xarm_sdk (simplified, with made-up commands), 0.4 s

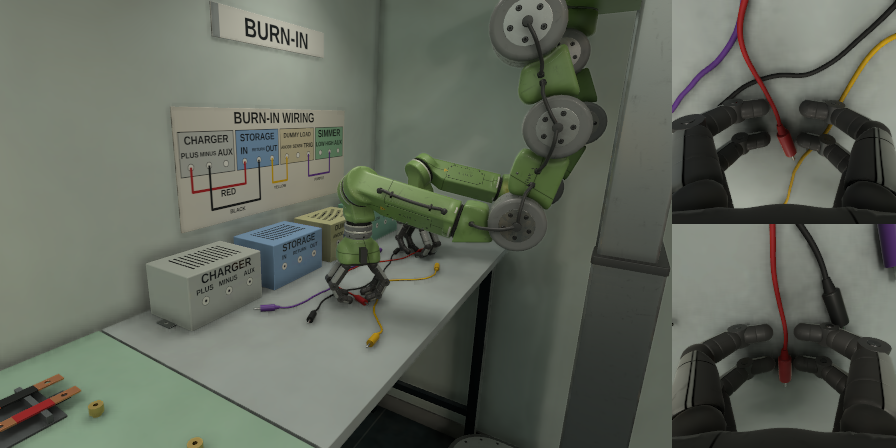R 376 -107 -3, 0 0 -100, 95 -30 0, 18, tips 18 -17 130, 18 17 130, -18 17 130, -18 -17 130. L 360 255 -3, 0 0 -100, -68 -74 0, 26, tips 18 21 131, 18 -21 131, -18 -21 130, -18 21 130. Base. Camera -81 989 397, 54 -80 -25, -83 -56 1
right.set_servo_cartesian([375.8, -107.2, -2.8, 179.9, 0.0, 72.4])
right.set_gripper_position(122)
right.move_thumb(18.4, -17.1, 130.3)
right.move_index(18.4, 17.0, 130.4)
right.move_middle(-18.4, 17.1, 130.4)
right.move_ring(-18.4, -17.3, 130.3)
left.set_servo_cartesian([360.3, 255.3, -2.5, -179.9, -0.1, -42.6])
left.set_gripper_position(178)
left.move_thumb(18.4, 21.1, 130.5)
left.move_index(18.4, -21.3, 130.5)
left.move_middle(-18.4, -21.3, 130.5)
left.move_ring(-18.4, 21.4, 130.4)
base.move(0.0, 0.0, 0.0)

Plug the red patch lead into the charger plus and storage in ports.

right.set_servo_cartesian([375.8, -108.1, -3.1, 179.9, 0.1, 72.4])
right.set_gripper_position(44)
right.move_thumb(18.4, -11.9, 130.3)
right.move_index(18.4, 9.6, 130.3)
right.move_middle(-18.4, 9.7, 130.3)
right.move_ring(-18.4, -11.0, 130.3)
left.set_servo_cartesian([359.5, 255.6, -1.9, -179.9, -0.2, -42.6])
left.set_gripper_position(104)
left.move_thumb(18.4, 17.6, 130.5)
left.move_index(18.4, -13.9, 130.6)
left.move_middle(-18.4, -13.8, 130.5)
left.move_ring(-18.4, 13.7, 130.4)
base.move(-0.1, 0.1, 0.0)
